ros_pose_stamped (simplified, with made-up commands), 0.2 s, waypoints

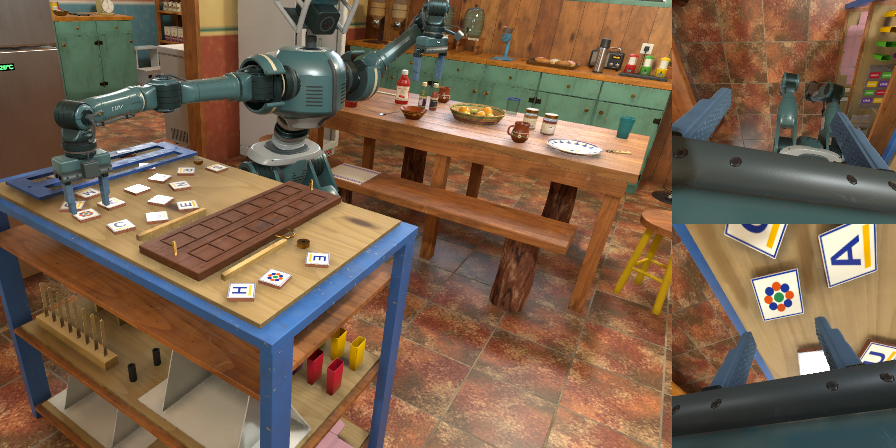R 198 -807 57, 1 0 -100, -12 99 0, 66. L 349 228 310, 0 0 -100, 0 -100 0, 110. Base. Camera 1346 -1134 557, -64 64 -43, 68 73 7
right_pose: {position: {x: 0.1985, y: -0.8068, z: 0.0572}, orientation: {x: -0.058, y: 0.998, z: 0.001, w: 0.006}}
right_gripper: {position: 0.0659}
left_pose: {position: {x: 0.3487, y: 0.2283, z: 0.3102}, orientation: {x: 1.000, y: 0.000, z: 0.000, w: 0.000}}
left_gripper: {position: 0.1100}
base: {forward: 0.0000, left: 0.0000, turn_left: 0.000}

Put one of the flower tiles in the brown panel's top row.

right_pose: {position: {x: 0.1943, y: -0.8074, z: 0.0526}, orientation: {x: -0.065, y: 0.998, z: 0.000, w: 0.006}}
base: {forward: 0.0004, left: 0.0003, turn_left: 0.001}
